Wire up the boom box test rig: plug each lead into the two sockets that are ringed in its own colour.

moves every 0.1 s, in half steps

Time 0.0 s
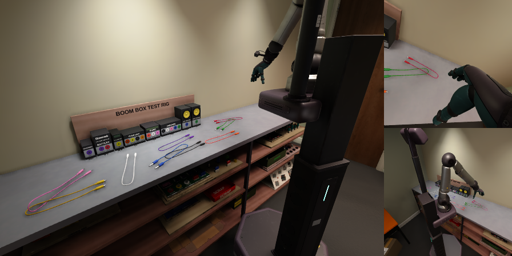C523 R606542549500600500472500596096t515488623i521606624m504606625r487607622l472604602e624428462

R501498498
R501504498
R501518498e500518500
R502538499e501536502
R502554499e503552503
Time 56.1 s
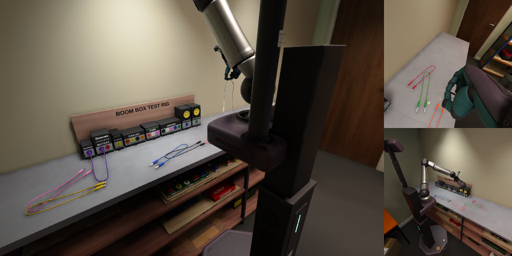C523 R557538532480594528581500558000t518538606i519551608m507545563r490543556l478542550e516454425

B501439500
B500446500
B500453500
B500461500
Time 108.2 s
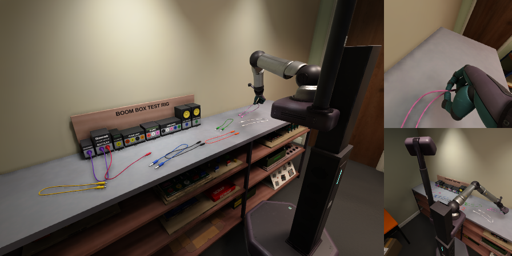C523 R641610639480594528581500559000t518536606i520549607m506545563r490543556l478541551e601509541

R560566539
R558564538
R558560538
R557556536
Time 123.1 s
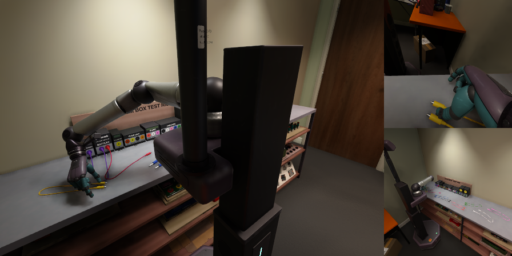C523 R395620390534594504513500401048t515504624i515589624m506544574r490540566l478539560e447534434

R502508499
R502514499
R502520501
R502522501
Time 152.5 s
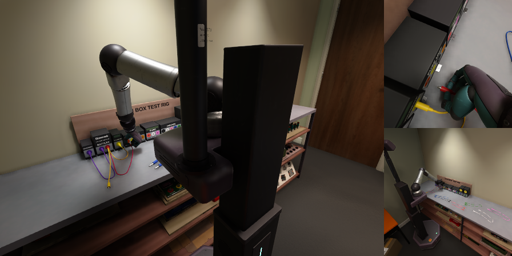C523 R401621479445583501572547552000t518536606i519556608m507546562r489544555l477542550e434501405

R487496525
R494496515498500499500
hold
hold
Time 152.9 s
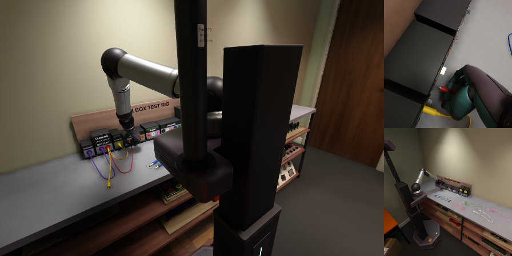C523 R399621482445584501572547551000t518536606i519556608m507546562r489544556l478542550e434503407

R502498501
hold
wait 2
R499498502498502499500
R497498505499504498500
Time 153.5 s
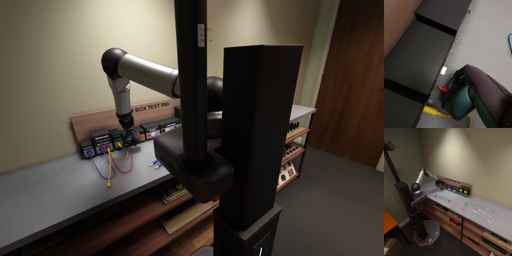C523 R399621482446584500573547550000t518536606i519556608m507546562r489544556l478542550e434504407

R496498507
R498498508498502499500
R498498508
R498498508
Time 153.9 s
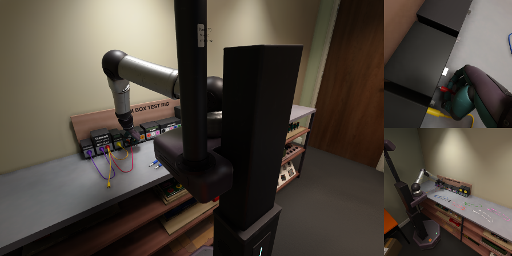C523 R398621484446584500574547549000t518536606i519556608m507546562r489544556l478542550e434505408

R496498507499504498500
R494496507497510497500
R492494508495512497500t502515492i503485491
R492494512495512497500t503518490i504483488
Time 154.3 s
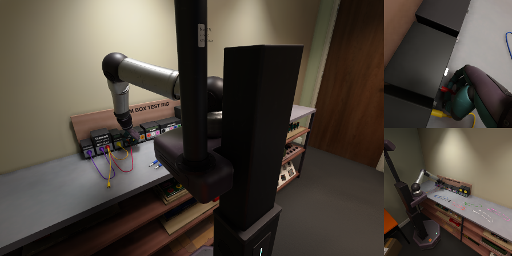C523 R397621484448585501577546544000t517536606i519556608m507546562r489544556l478542550e434507408

R492494514496510499500t504520488i505481486
R492496514496508499500t504523485i505478483
R490496516498506499500t505525483i506476481
R489496518498504499500t506527480i506475478
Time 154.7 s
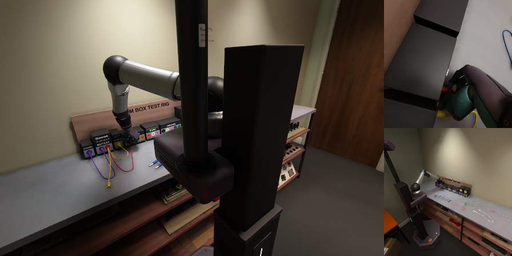C523 R396621485449586501579546539000t515536605i519556608m507546562r489544556l478542550e434509409

R488496520500504500500i507474478
R488494520500504500500
R491496516t507526481
R494494513500500500500
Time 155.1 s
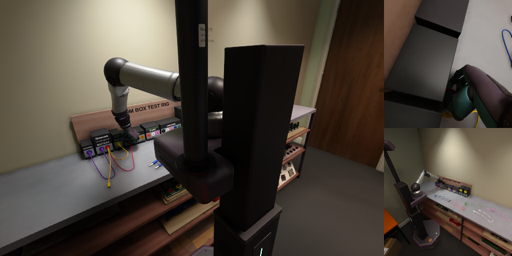C523 R395621486450586502581546537000t513537605i518557608m507546562r489544556l478542550e434511410

R498498508505490503500
R504500501509482506500
R506500500509480506500
R507500498505486505500
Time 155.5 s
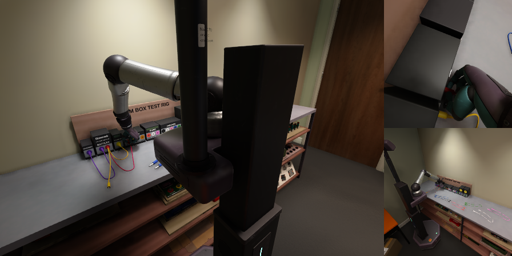C523 R395621486447585501576547546000t515537605i518556608m507546562r489544556l478542550e434509409

R505500497503492503500
hold
hold
hold
Rt504521486i505479485
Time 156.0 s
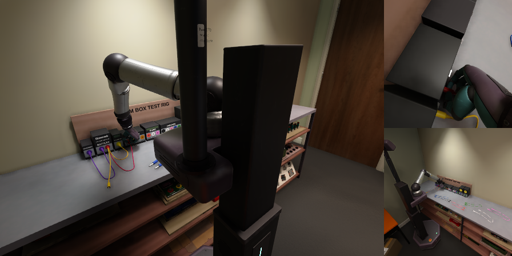C523 R396621486446584501574547548000t515537605i518556608m507546562r489544556l478542550e434507409

Rt501508496i501492496
Rt500499500i500501500
Rt500497500i500503500
Rt500495500i499505500
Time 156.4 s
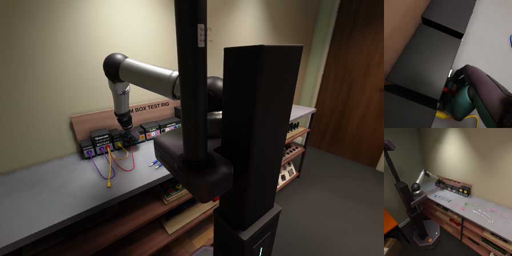C523 R396621486446584501574547548003t515534606i518559608m507546562r489544556l478542550e434507409

Rt501492500i499508499m500499505r500498504l500499503
Rt502493501m500499506r500497506
Rt502498501i500503500m500498508r501496505l501498506
Rm500499507r500499505l501499503
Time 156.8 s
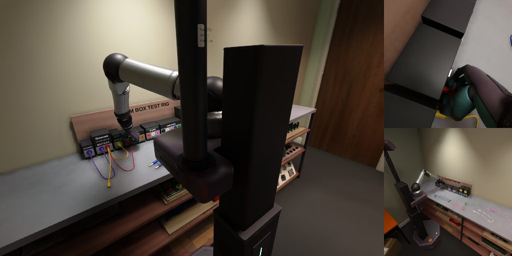C523 R396621486446584501574547548012t517528607i518565608m507544569r490540561l478540555e434507409

Rr500500504
R504496501m500500503l500500502
R508488502m500500502r500500502
R516476502500498500500r500500502
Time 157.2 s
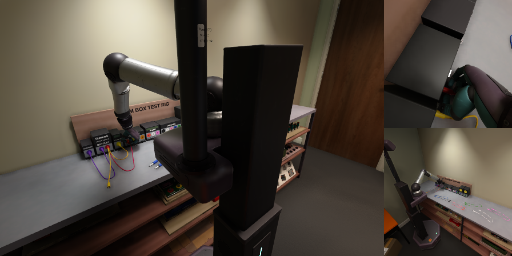C523 R396620486446584501574547548011t517529607i518565608m507543574r490540565l478539558e434507409

R530456496501484498500l501500502
R545442487503466495500
R553436473508442494500
R553442458510424492500
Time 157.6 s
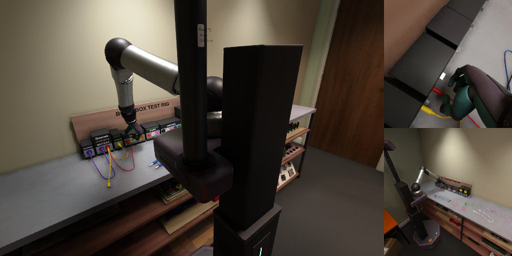C523 R403611483450586492563543564011t517529607i518565608m507543574r490540566l479539559e438496409

R542452443512414493500
R526464433512410493500
R513474423514410495500
R502480418515410498500
